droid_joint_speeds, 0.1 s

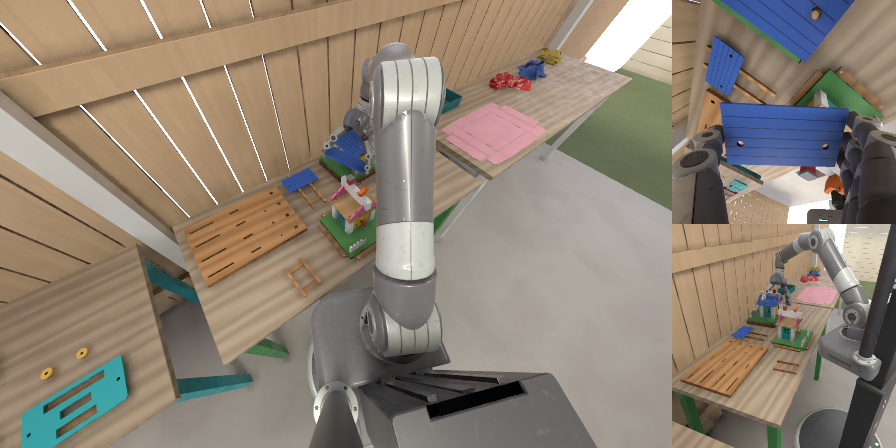R joints 5 38 -9 76 -7 96 74, 649 -32 237, -16 32 -93, -56 -81 -18, 152, tips 0 -89 176, 30 88 178, 0 87 178, -30 88 178. Torso joints 797. Base. Camera 8 143 812, 53 -11 -84, -20 -98 0

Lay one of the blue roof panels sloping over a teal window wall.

[0.25, 0.03, -0.20, 0.24, 0.12, 0.32, 0.32, 0.09, 0.000, 0.000, 0.000, 0.000, 0.000, 0.000, 0.000, 0.000, 0.000, 0.000, 0.000, 0.000, 0.000, 0.000, 0.000, 0.00]
